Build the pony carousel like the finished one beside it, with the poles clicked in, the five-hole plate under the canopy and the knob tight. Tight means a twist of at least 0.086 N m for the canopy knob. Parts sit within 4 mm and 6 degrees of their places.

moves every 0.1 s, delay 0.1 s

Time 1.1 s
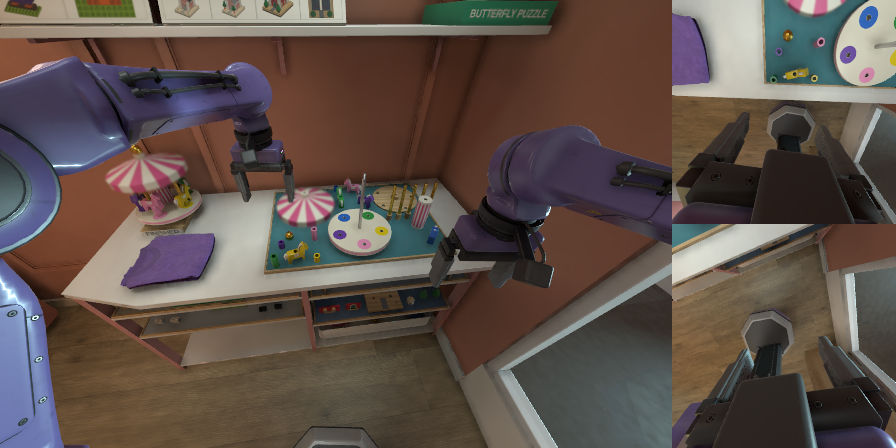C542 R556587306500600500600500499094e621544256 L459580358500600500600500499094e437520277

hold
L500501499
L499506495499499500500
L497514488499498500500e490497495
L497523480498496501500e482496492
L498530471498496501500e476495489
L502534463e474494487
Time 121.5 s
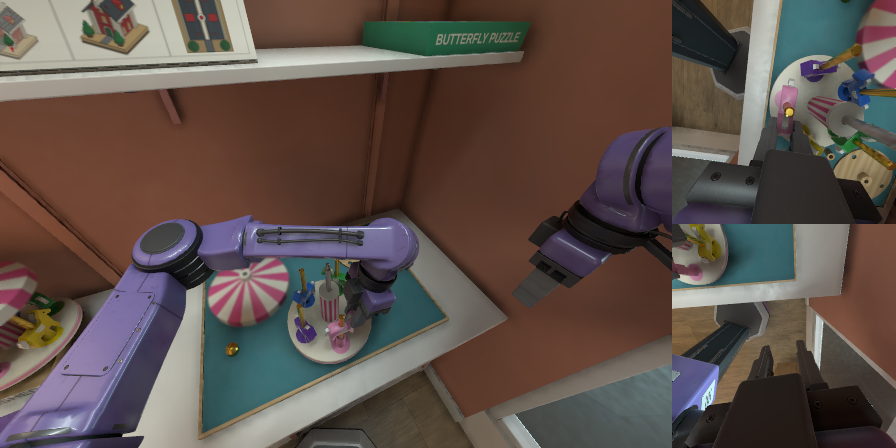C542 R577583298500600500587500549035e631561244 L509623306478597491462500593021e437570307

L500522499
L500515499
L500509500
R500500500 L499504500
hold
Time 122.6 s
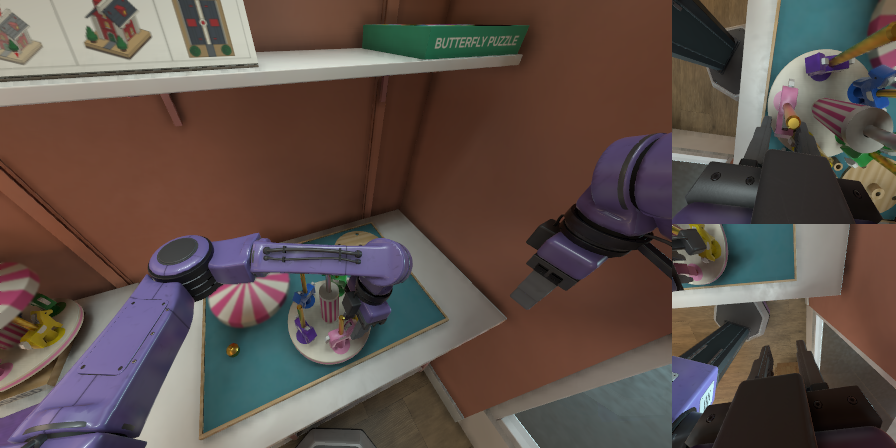C542 R577584298500600500587500549035e632562244 L509633306477597491462500593035e437580307

hold
R498500503
R494500509501501500500
R487500521501503501500 L500497500
R479499534502505501523 L500491500
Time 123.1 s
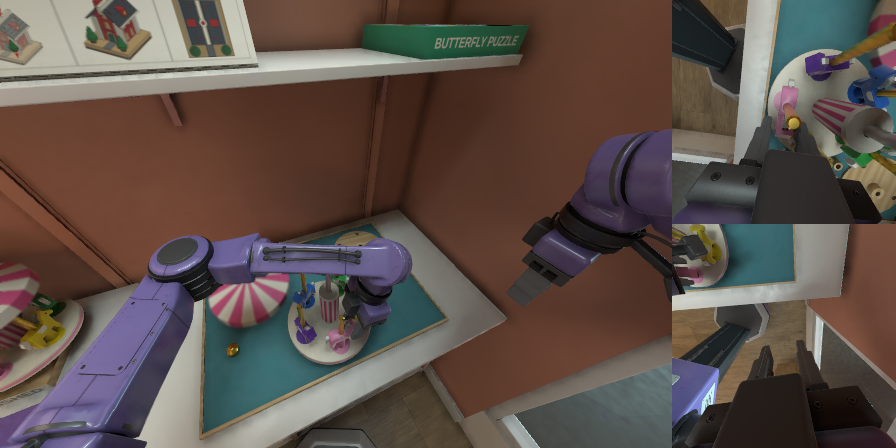C542 R576584300500600500588500548035e631561245 L508633306478597491462500593035e437580307

R473500545503506501500 L500477500
R468501552504506501500 L499463500500499500500
R467505554504507502500e476479541 L495453500500496500500
R467510554504507502500 L489450499500490499500
R469521551504507502500 L477459499501478499500e470467492
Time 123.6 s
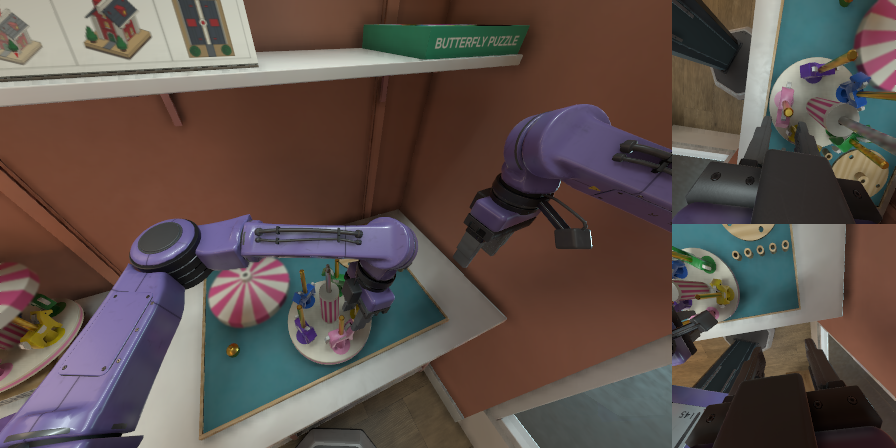C542 R563585321499600504592500539058e623548259 L508619306478597490460500591035e437570307

R470531548504506502500 L464472499502466498500e453475489
R472538545504506502500 L453486500502456498500e441484485
R473541544504506501500 L448495502502450497500e435491480
R474542543504506501500 L448499505503448498500e435495475
R474543543504505501500 L448500508504447499500e437496469
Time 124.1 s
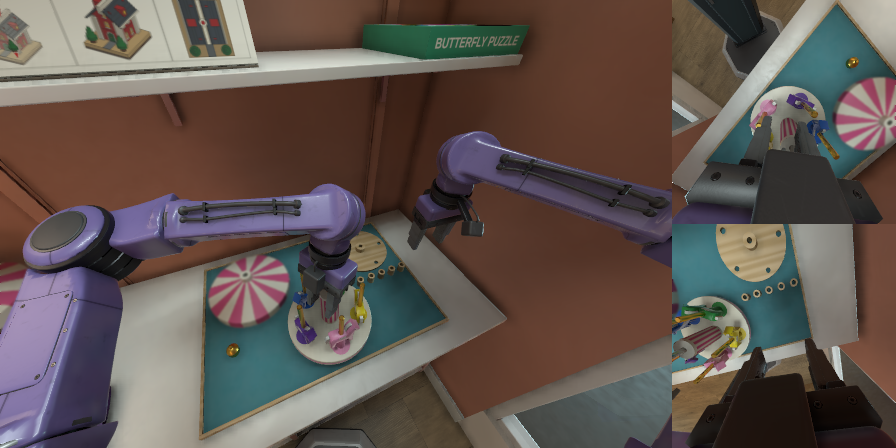C542 R550600343498600509595500530058e611548276 L490609306490598484415500552035e416559301

R475542542504505502500 L449501511504448500500e444497466
R475543542504505501500 L450502514504448500500e449499463
R475542542504506501500 L451504517504448501500e455501463
R474543543504506501500 L451506520504448501500e461505464
R474542543504506501500 L451509523503448502500e467507467
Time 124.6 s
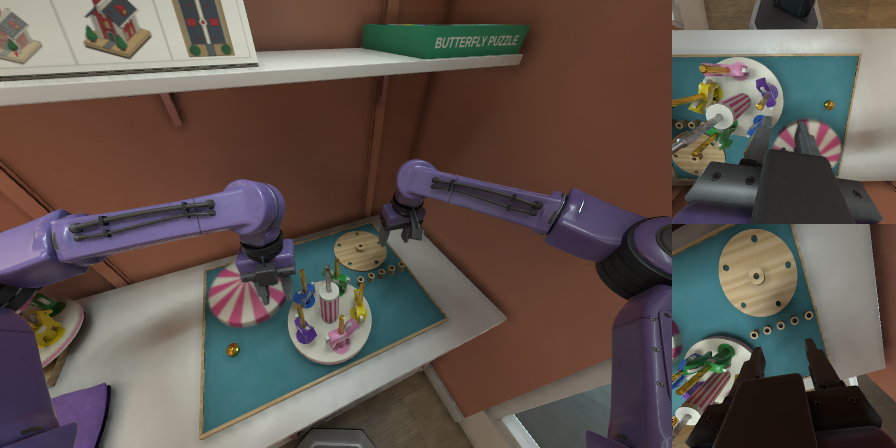C542 R538620362497599513598500522058e598555292 L467609311503599489404500471035e390558285

R475543543504506501500 L452513525503448503500e473509471
R475542543504506501500 L453515527503448504500e479508475
R476543542504506501500 L454516529503449504500e484509480
R477542539504505500500 L454515531502449504500
R480540534504504500500 L455515533502449505500
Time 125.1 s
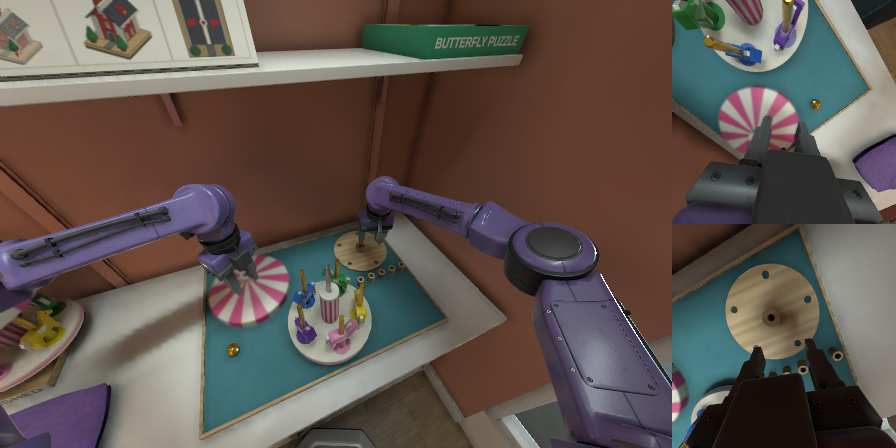C542 R527639381498598518599500512058e577568303 L445615323505600497457500410035e378562272

R486530523503503500500 L459514533501452505500
R493518513 L465512530500458504500
R498507505 L476508522500470503500
R500502502 L486504513501482502500
L494502505
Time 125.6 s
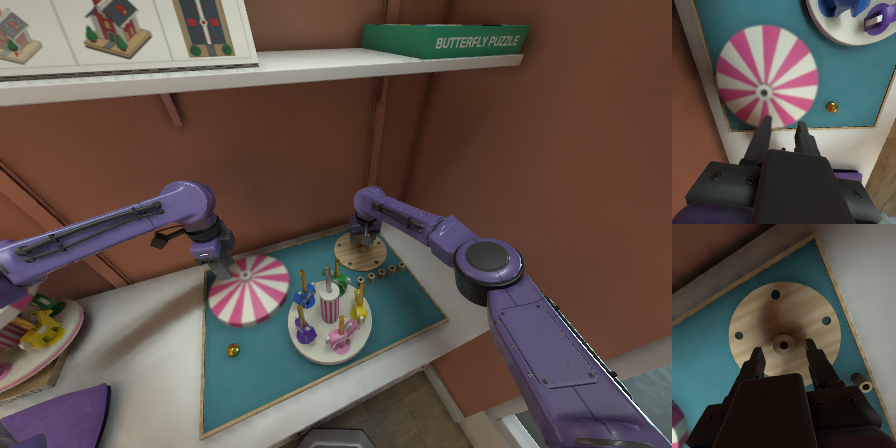C542 R522650389498598520600500509058e562579306 L428621336500600499521499402035e377562270

hold
L500500500500500500500
hold
hold
hold
hold
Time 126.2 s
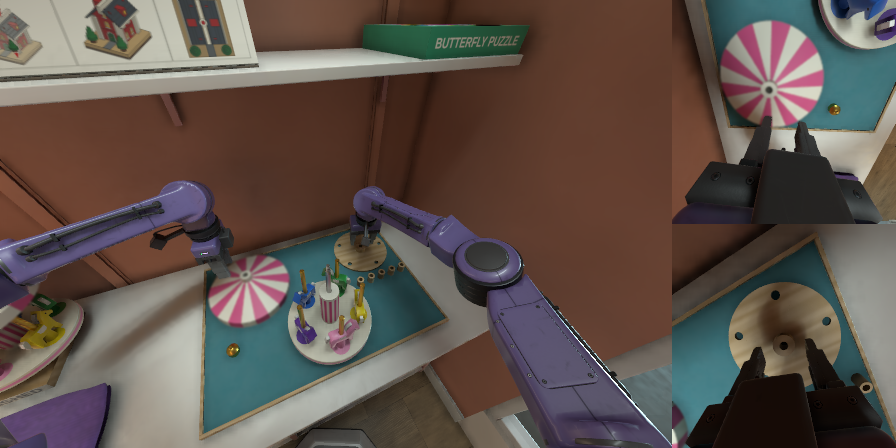C542 R522650389498598521600500509058e561579306 L427621337500600500525500403035e377562270

R500506500 L501502502500499500500
R499512501500500501500 L502505505500497500500
R499517501 L505514512500492500500e507503512
R500517501 L508524518500488500519e511507519
R500515500 L510533521500487500500
R500510500500500500468 L509534520500488500500
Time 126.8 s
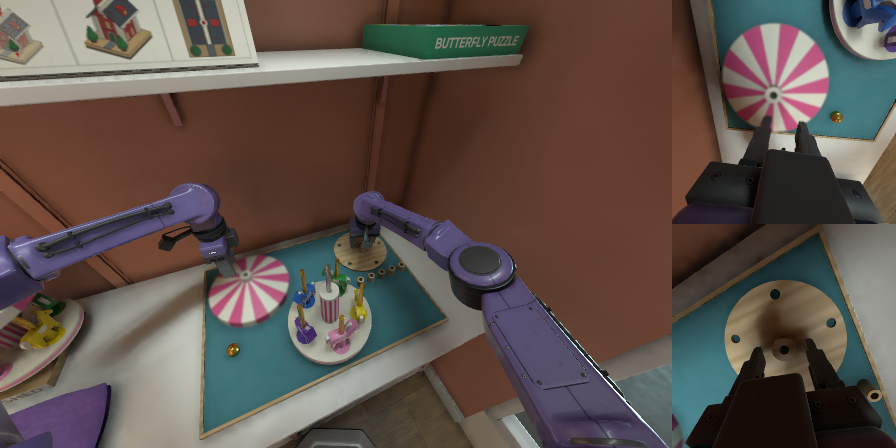C542 R522655390498598521600500509058e560582306 L429626341500600500533500406050e379563274

L506527513500491500500
L503516507501495500500
L501507502
hold
R500500500
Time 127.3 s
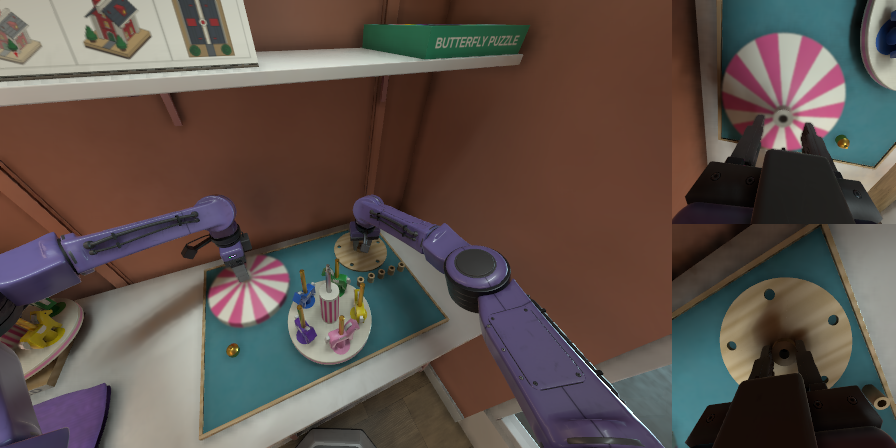C542 R522657390498598521600501509033e559583305 L431637347500600500544500410054e383565280

R500500500500500500490 L500500500
hold
R500499500
R500496500
R500490500
R500475500
R501460500
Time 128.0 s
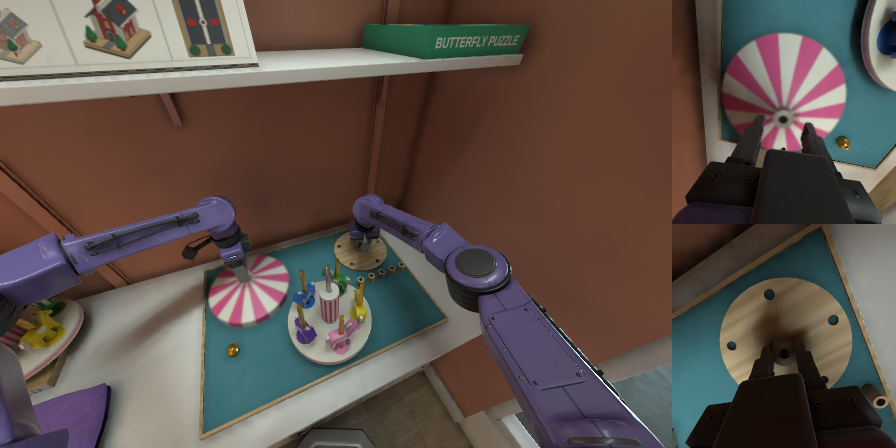C542 R522656390498598521600500509033e559582305 L431637347500600500544500410054e383565280

R500447500e510475500
R500441498e511473498
R501439492500498500500e517469497
R502440484500495500500e525465494
R502444472500491500500e535464490
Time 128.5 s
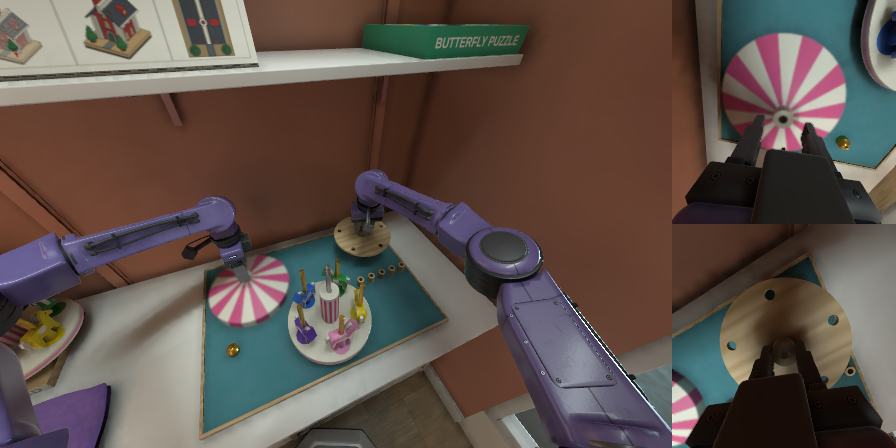C542 R522634389497598521600500510033e565571305 L431637347500600500544500410054e383565280

R502448462500487500500
R500451455500485500500
R498453452499484500500
R495454451499483500500e529476482
R492455452499483500500e523479483
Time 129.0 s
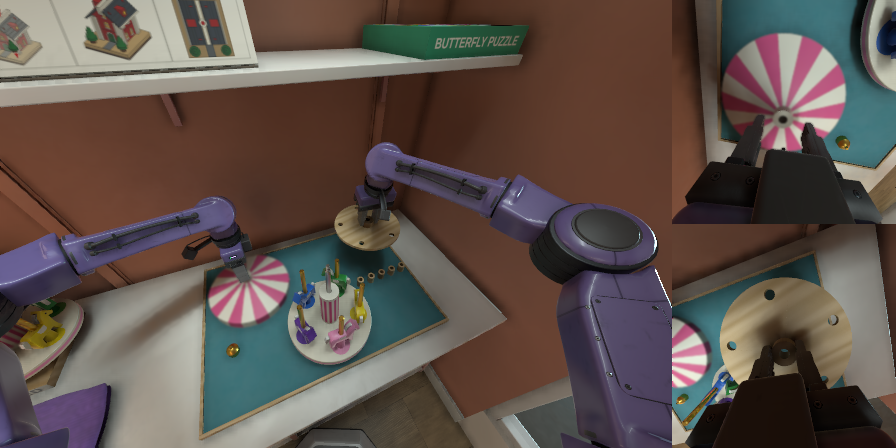C542 R522610373493598521596500528033e582555299 L431637347500600500544500410054e383566280

R489455453499482500500e517480484
R485456452499482500500e512480485
R480463450499480500500e508483487
R475472448500479499500e505486489
R469484447500478499500e500490494
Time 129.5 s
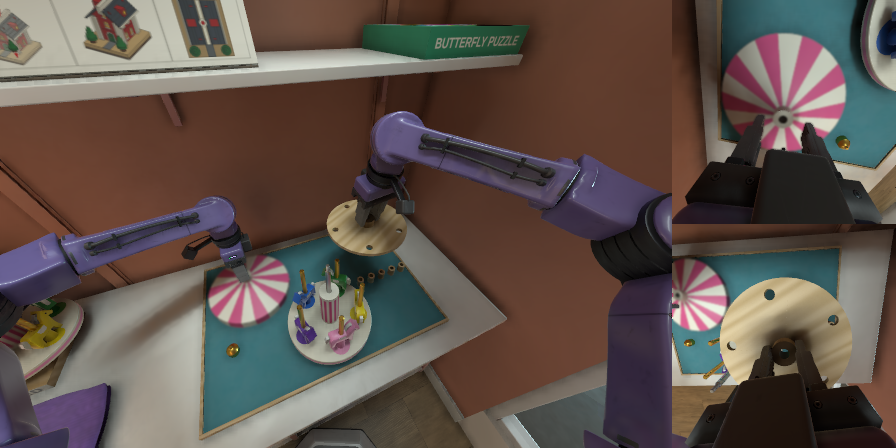C542 R517590351488598518584500554033e590545291 L431637347500600500544500410054e383566280

R464493447499478500500e496493498
R460500450499478500500e490496503
R460502455499479500500e485497505
R467504466499484500500e485499506
R476505478499489501500
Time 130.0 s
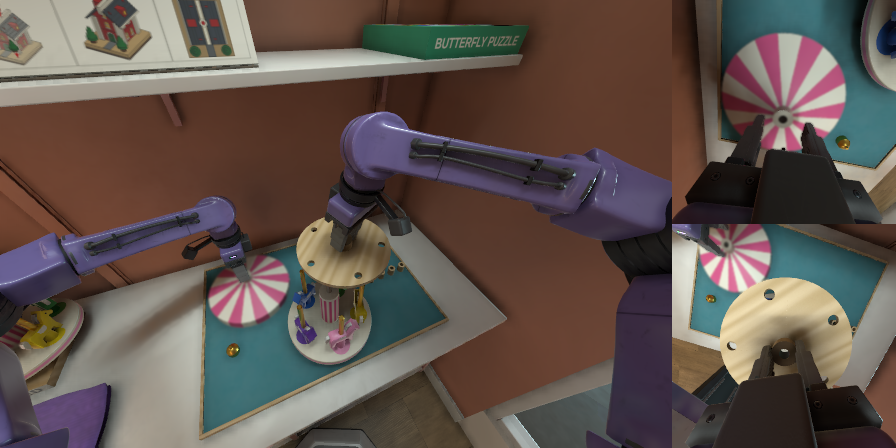C542 R501586328484598513561499579033e588542290 L431637347500600500544500410054e383566280

R488506489
R496505496
R500503499500500500500
hold
hold
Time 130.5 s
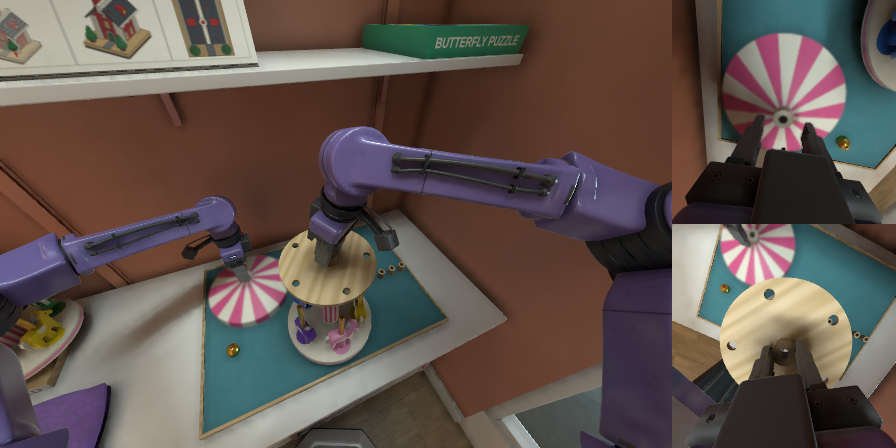C542 R495588322482598511553500585033e585542292 L431637347500600500544500410054e383565280

R500500500
hold
hold
hold
hold
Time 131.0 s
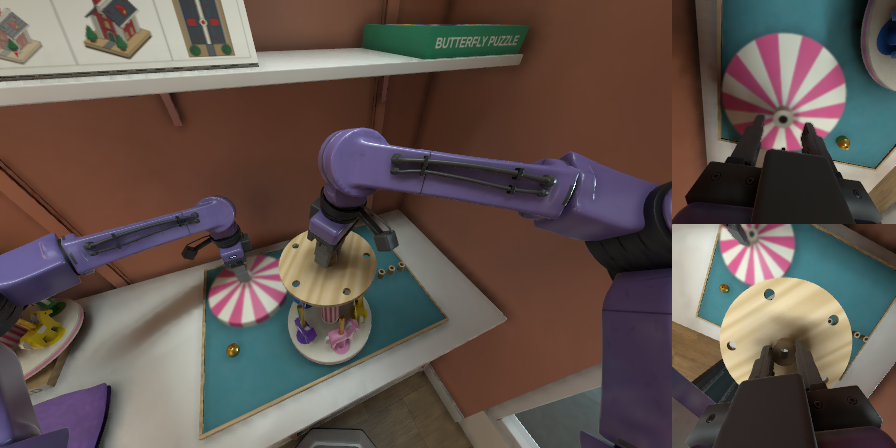C542 R495588322482598511553500585033e585542292 L431637347500600500544500410054e383565280

hold
R499503500500501500500 L500506501
R499507500 L501512501
R499511500500501500500 L501518501
R499512500 L500518501
R500514500 L500515500
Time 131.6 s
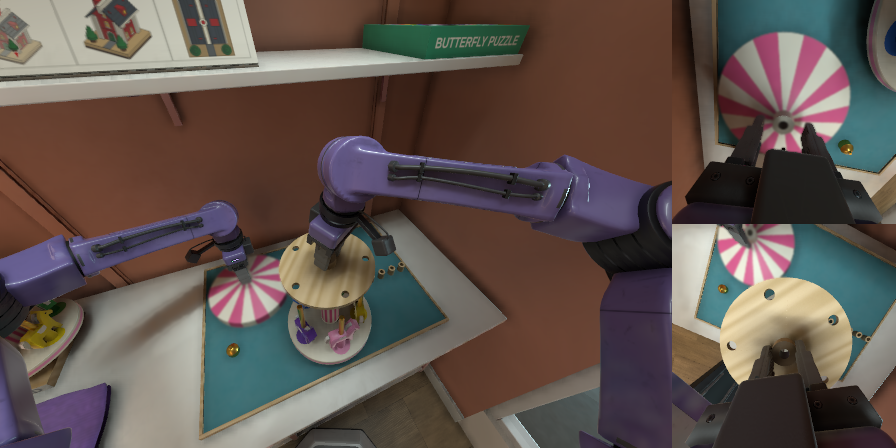C542 R495591322482598511554500584033e585543292 L432641347500600500544500410054e384566281

R500517500 L500510500500500500470
R501520500e502511505
R500522500e502512506
R500525500e502513506
R500527500e501512506
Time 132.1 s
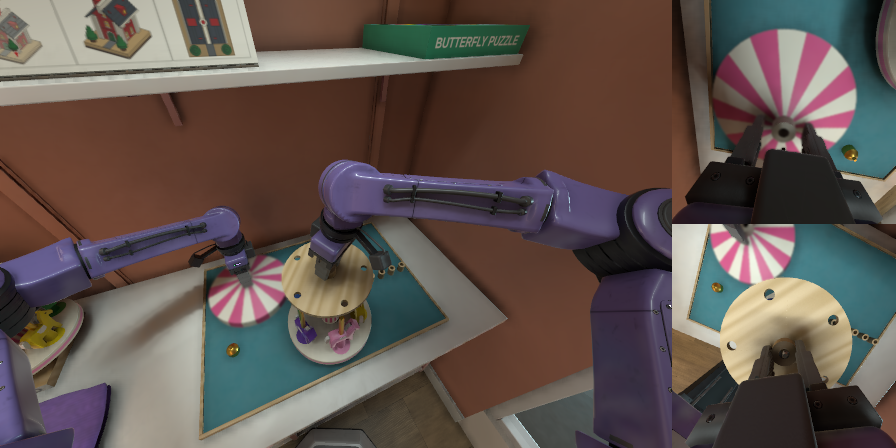C542 R494600322482598511554500584033e585547294 L431645347500600500544500410054e384568282

R500526499e501512505
R500521500e501510504
R500516499
R500513499
R500512499
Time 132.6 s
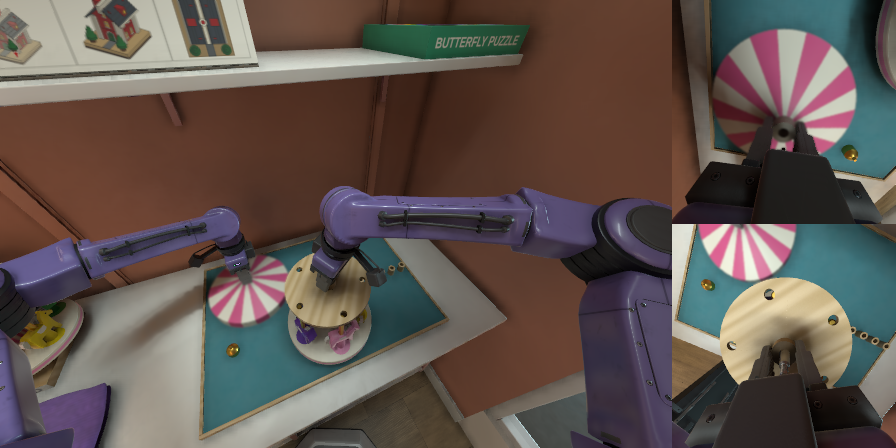C542 R494611322482598511554500584033e586552296 L431645347500600500544500410032e384568282

R500514500 L500500500500500500490
R500518500 L500500500
R501520500
hold
hold
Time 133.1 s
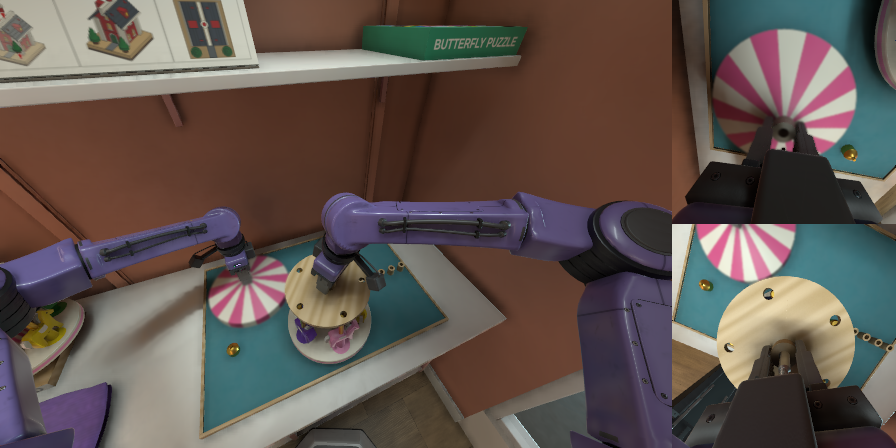C542 R494613323481597512554500584033e586553297 L431645347500600500544500410032e384568282

R500513500
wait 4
L500500503
hold
hold
hold
R500509500
R500505500
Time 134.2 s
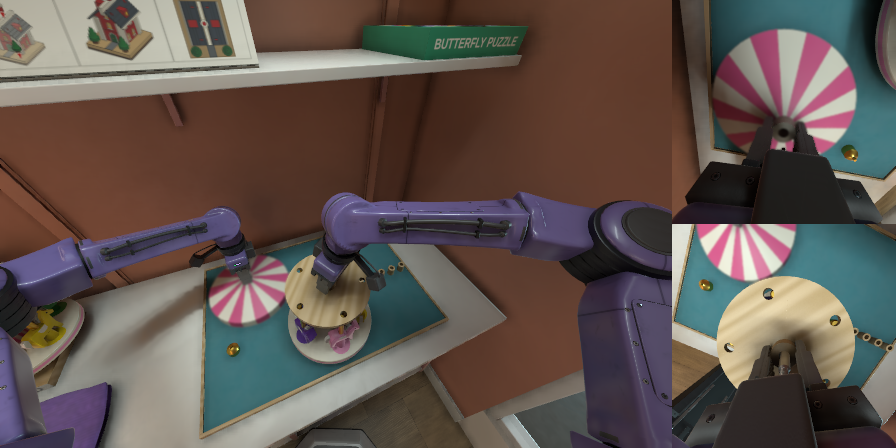C542 R494613323481597512554500584033e586553297 L431645348500600500544500410032e384568283

R500497500e498498500
R500487500e498495499
R500473500e499489496
R500463500e499485494
R500460499e498482492
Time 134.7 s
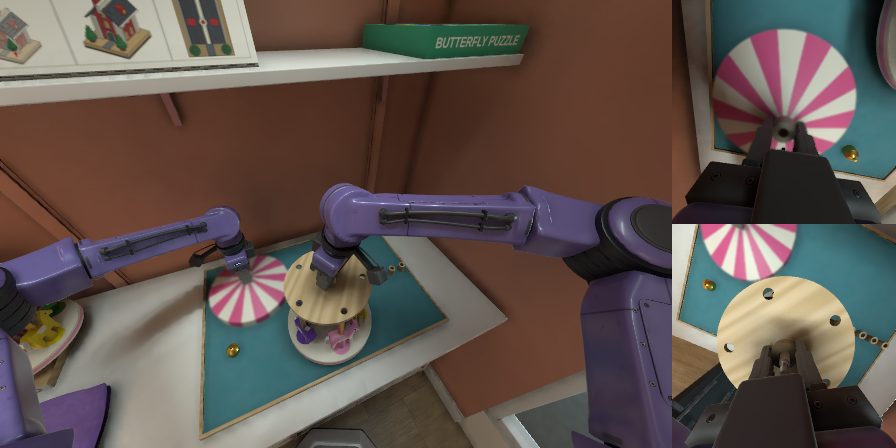C542 R494607322482598511554500584033e586551296 L431645347500600500544500410032e384568282

R500461499e496483493
R500465500e497485493
R500471500e498488494
R500479500e498491496
R500485500
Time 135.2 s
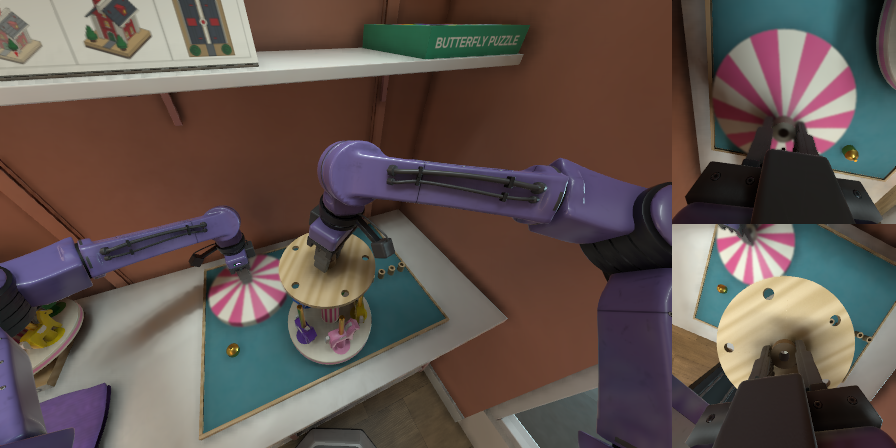C542 R494591322482598511554500584033e585544293 L431645348500600500544500410032e384568282

hold
hold
hold
R501505500
R501510499501500501500
R501513500
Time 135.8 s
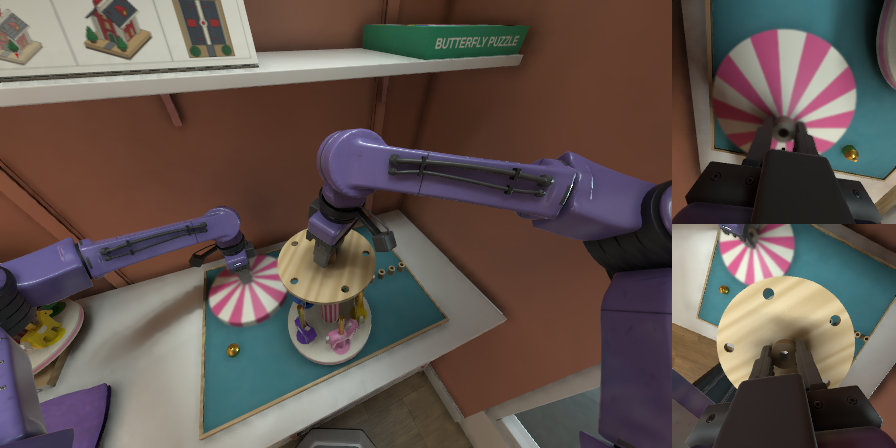C542 R494589322482598511554500584033e585542292 L431645348500600500544500410032e384568282

R501513500
R500513500
R500514499
R500516500e502509504
R501518500e502511505
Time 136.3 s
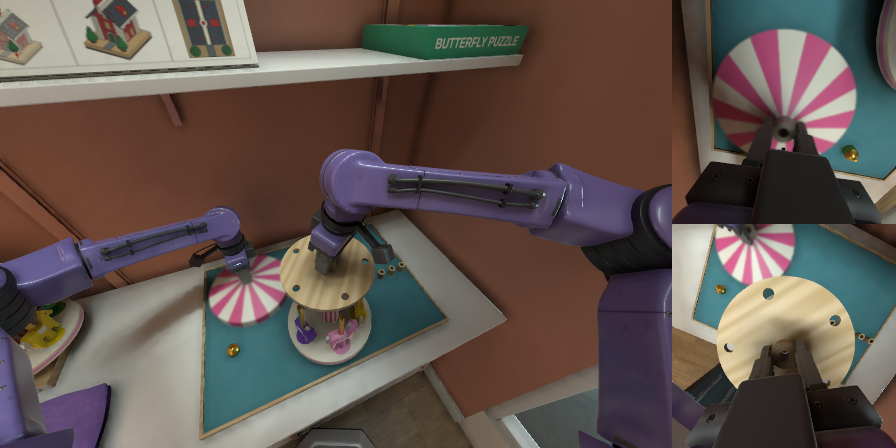C542 R495595322481598512554500584033e586545293 L431645347500600500544500410032e384568282

R500521500e502511505
R500523499e501510504
R500525499e501511505
R500525499e501512505
R500521500
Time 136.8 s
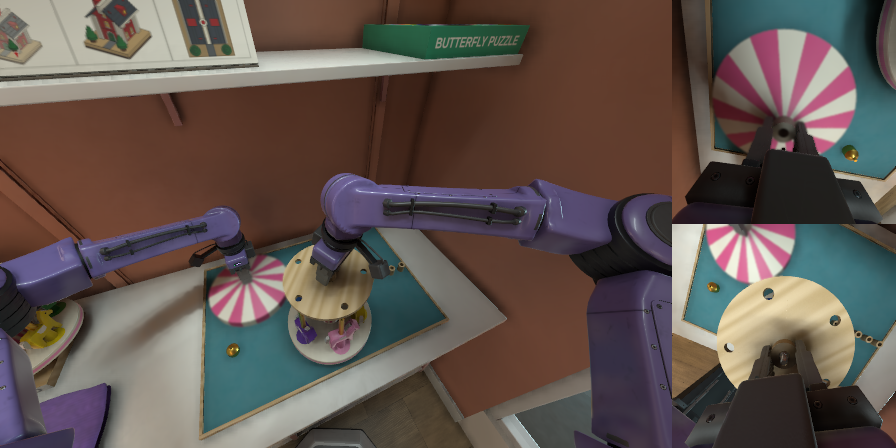C542 R495605322481598512554500584033e586550295 L431645348500600500544500410032e384568282

R500517500
R500513500
R500511499
R501512499
R501515499
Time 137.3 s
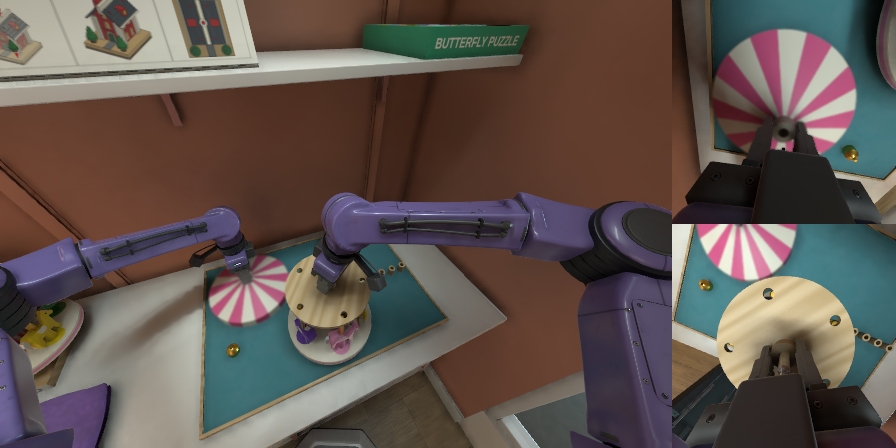C542 R494613322481597512554500584033e586553297 L431645348500600500544500410032e384568282

R501518500
R501520500
R501521500
hold
R500501502500500500500 L500501502
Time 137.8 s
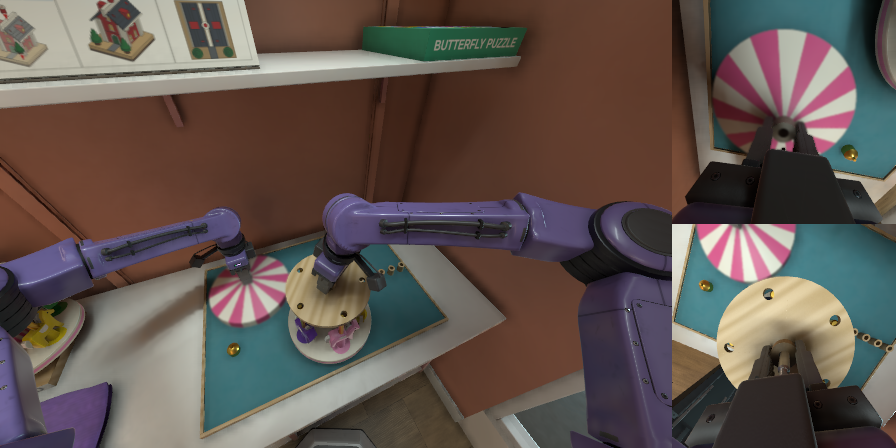C542 R494613323481597513554500584033e587553298 L431645348500600500544500410032e384568283

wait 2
R500501502
hold
R500499502
R500495501
R500489501
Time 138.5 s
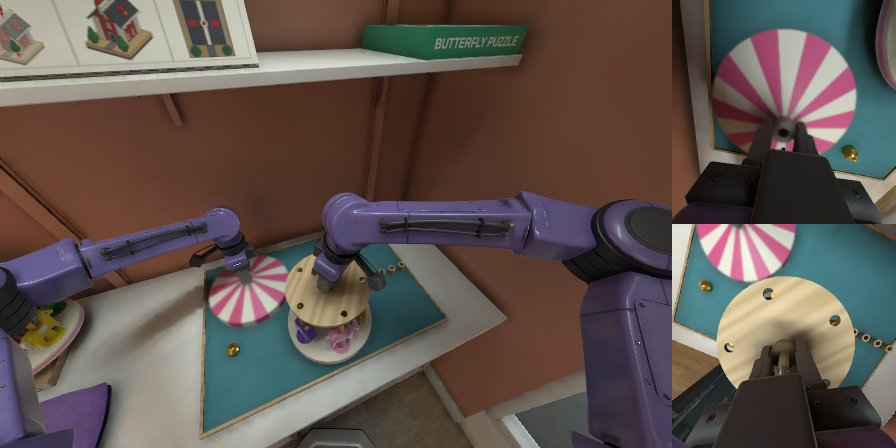C542 R494613323481597512554500584033e586552297 L431645348500600500544500410032e384568282

R500480501e500494498
R500473501
R500465501
R500462501
R499464501
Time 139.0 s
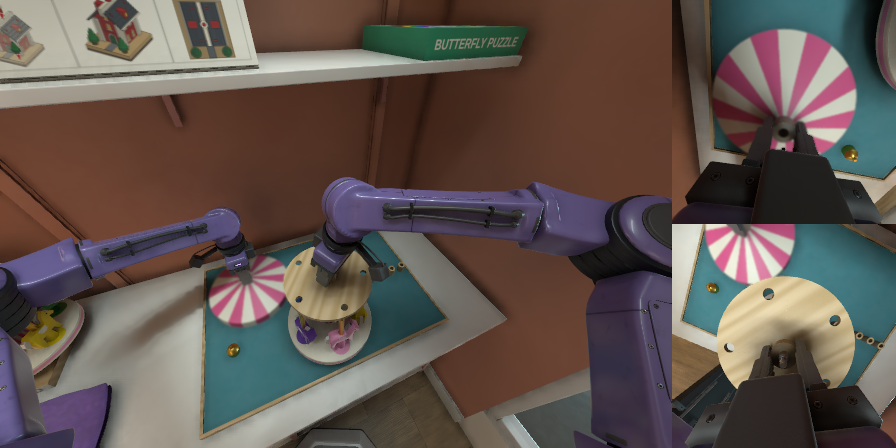C542 R495604323481597512554500584033e586549295 L431645347500600500544500410032e384568282

R499470501e497490495
R500479501
R500486501
hold
R500497500
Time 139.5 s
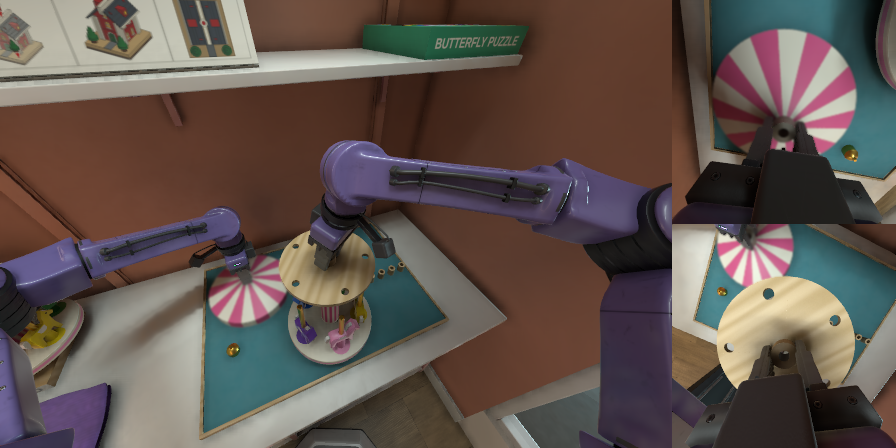C542 R494591323481597513554500584033e585543292 L431645347500600500544500410032e384568282

hold
hold
hold
R500504499
R500508498
R500511498
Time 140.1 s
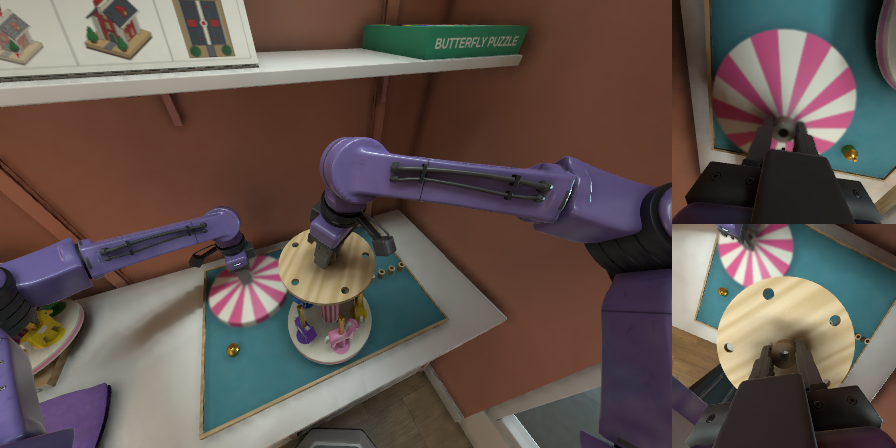C542 R494591323481597513554500584033e585543292 L431645347500600500544500410032e384568282

R500512499
R500515500
R501518501
R500520500
R500522500e501512506
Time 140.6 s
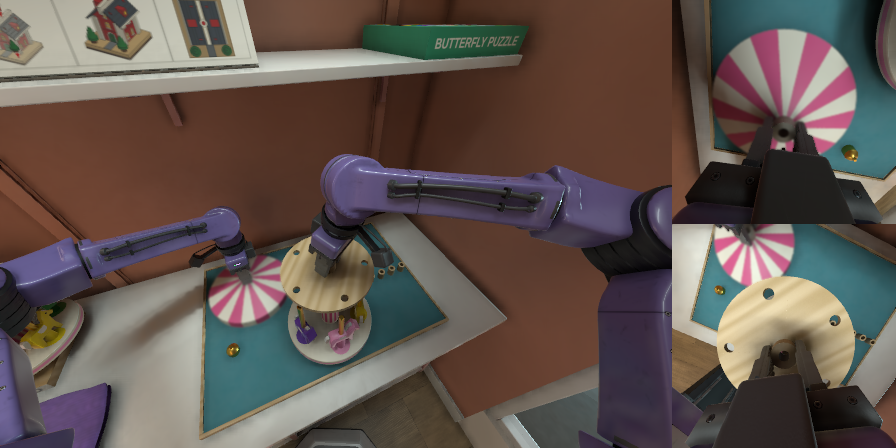C542 R495597322481597513554500584033e586545293 L431645347500600500544500410032e384568282

R500526500
R500528500
R500526500
R500521500
R500515500
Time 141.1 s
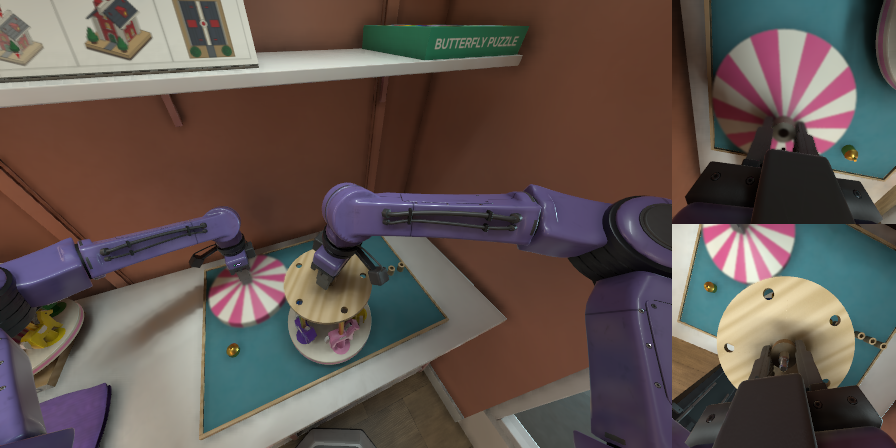C542 R494609322481597513554500584033e586550296 L431645347500600500544500410032e384568282

R500512500e500510504
R500512500e500510504
R500515500e499510504
R500519500e500508503
R500521500e500508503
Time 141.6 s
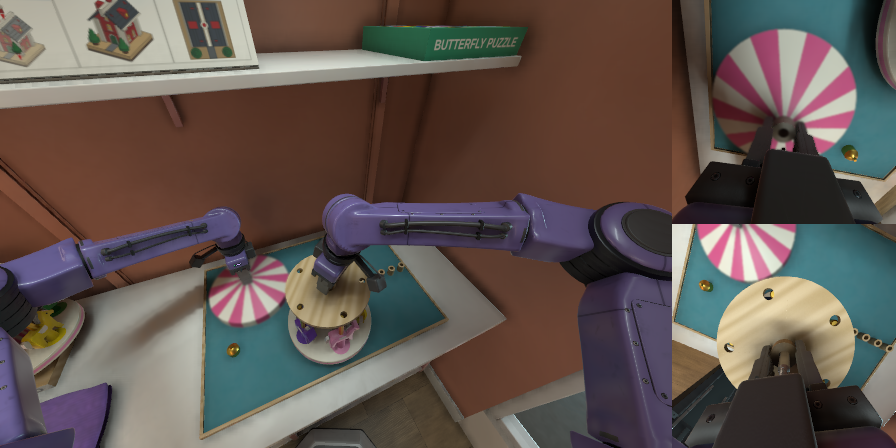C542 R494613323481597513554500584033e587553297 L431646348500600500544500410032e384568283

hold
R500501502
R500501503
hold
hold
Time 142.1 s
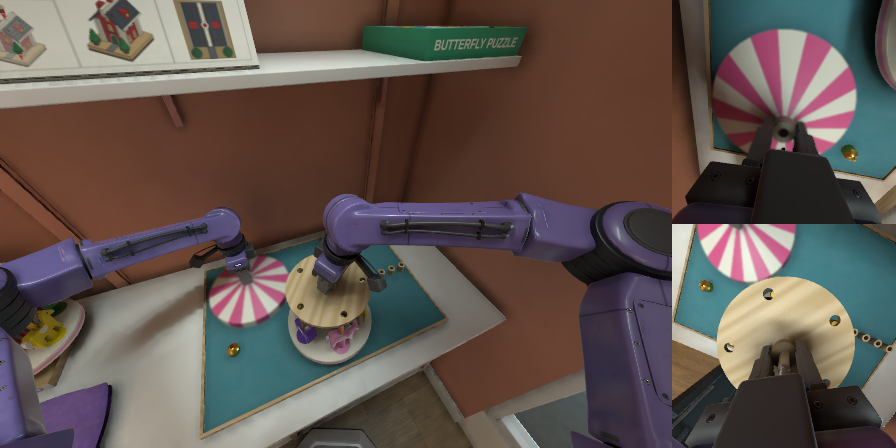C542 R494613323480597513554500584033e587553297 L431645347500600500544500410032e384568282

hold
R500497501 Le500505500
R500491501
R499482501
R499474501
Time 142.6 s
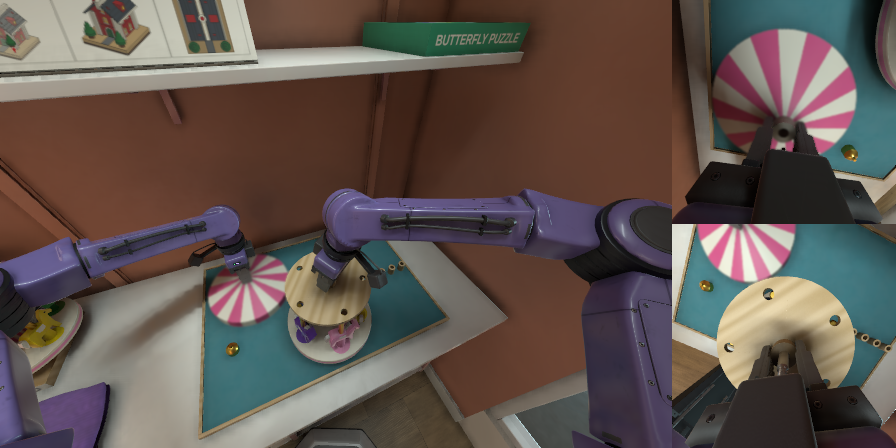C542 R494610323481597512554500584033e586551296 L431644347500600500544500410032e384568282

R500467501
R500462501e500486493
R500463501
R500468501
R500477500
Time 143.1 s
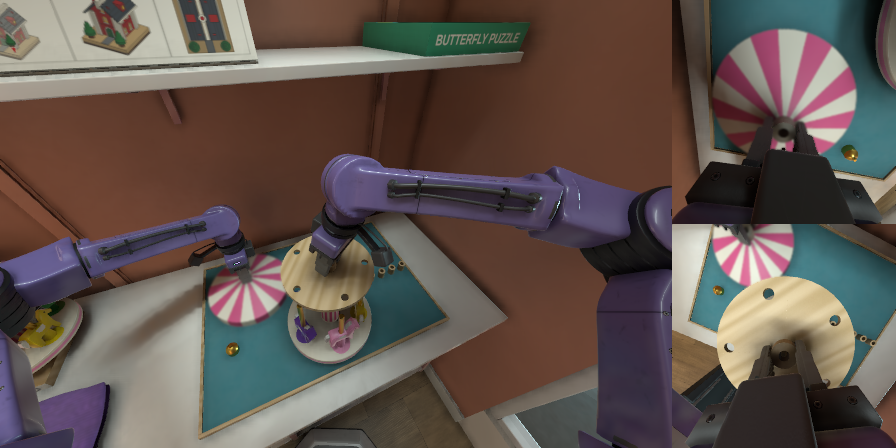C542 R495595323481597513554500584033e586545293 L431644347500600500544500410032e384568282

R500484500
R500492500
R500496501
hold
hold
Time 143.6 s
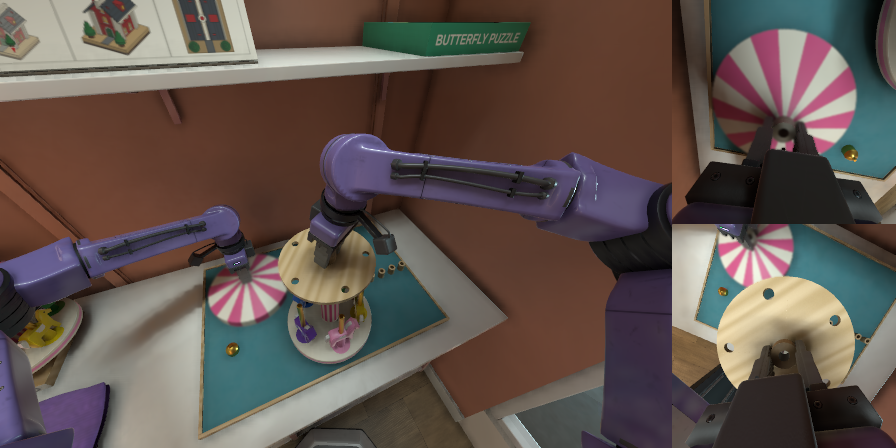C542 R495590323481597513554500584033e585542291 L431644347500600500544500410032e384568282

hold
R500504500500502501500
R500508499500504501500
R500513499500505500500
R500517499500505500500e500505503
R499520499e501508505
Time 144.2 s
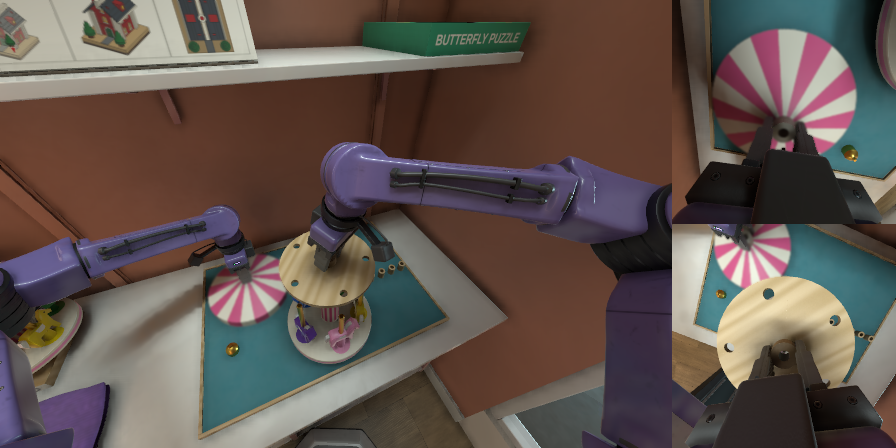C542 R495593322481597514558500582033e586542291 L431644347500600500544500410032e384568282

R500522500500502500500e501510505
R500525500e501511506
R500528500
R500527500
R500523500
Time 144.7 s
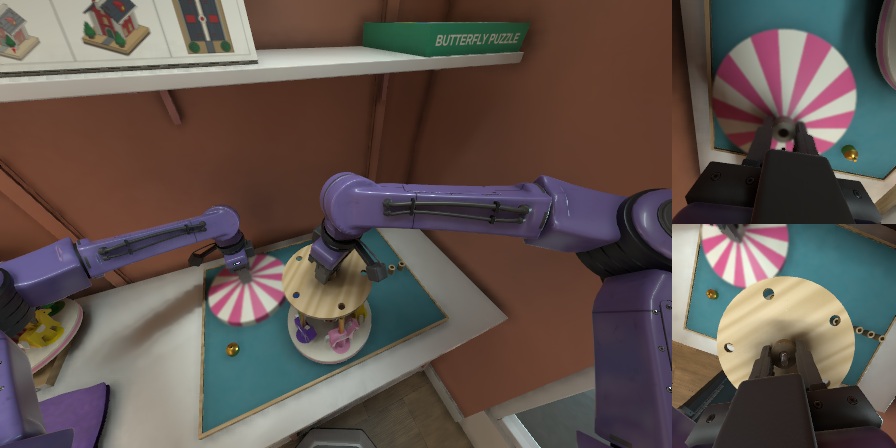C542 R494605322481597514560500580033e586547294 L431644347500600500544500410032e384568282

R500518500
R500514500
R500513500
R500514500e499509504
R500513500
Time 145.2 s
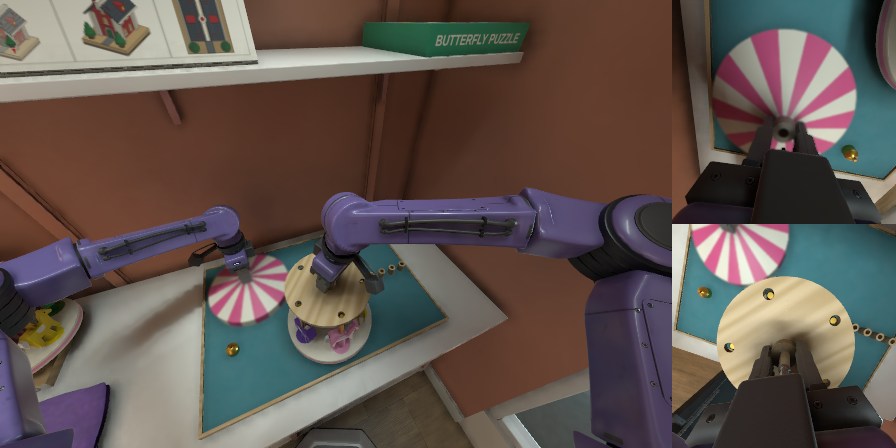C542 R494613322481597514560500580033e586550295 L431644347500600500544500410032e384568282

R500509500
R500504501
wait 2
R500500500
hold
R500500500500500500515
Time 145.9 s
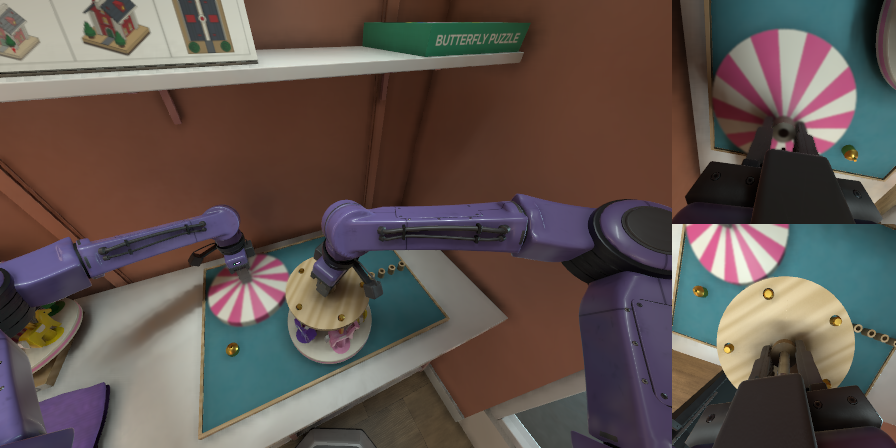C542 R494616322481597514560500580033e586552296 L431644347500600500544500410032e384568282

L500496501
L500490501
L500479501
L501470498
R501495499 L502462489
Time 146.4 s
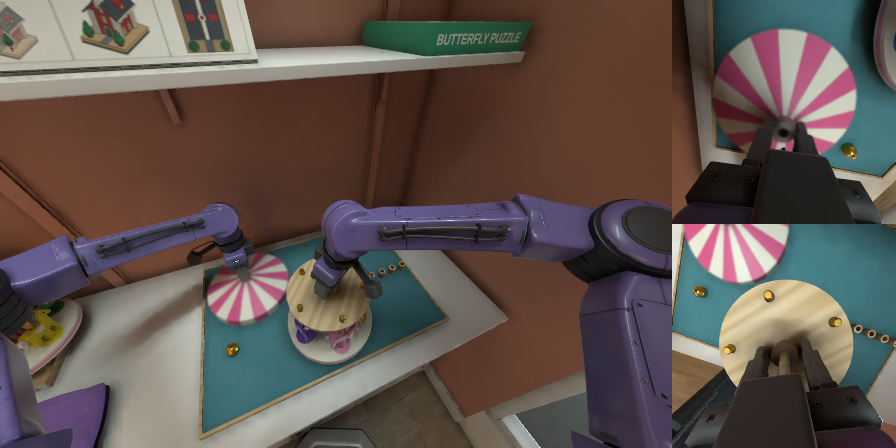C542 R494616322481597514560500580048e586552296 L431641347500600499544500410032e384567281

R502489498 L502459478
R509479497500501500500 L503463463
R518473494499503499500 L504470451e480497469
R535477491498506497500 L505477443
R549486489497508496500e535495478 L506478442
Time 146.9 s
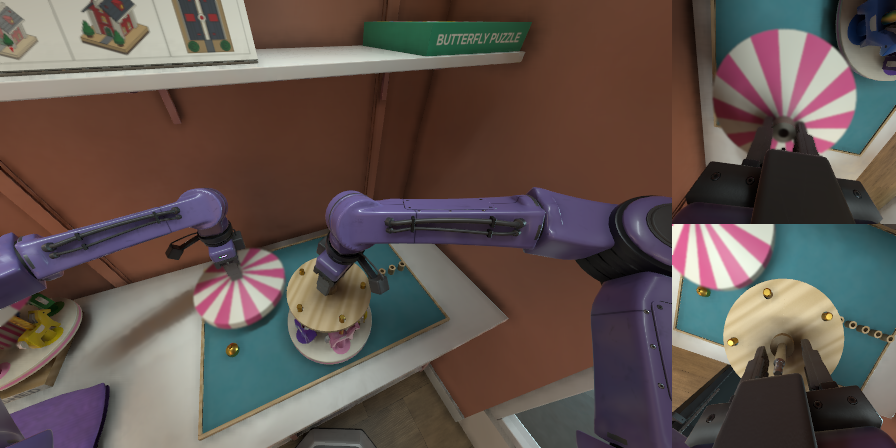C542 R497610321482597514561500579048e589549293 L432625336500600500544500410032e379561272

R559494491496509496500e542502475 L506473445499501500500
R563499495496510496500e542506473 L505465450
R563501501495511495500e538506472 L504455458
R562501505495511495500e533508473 L503449466
R560501511495511495500e529509475 L503444475
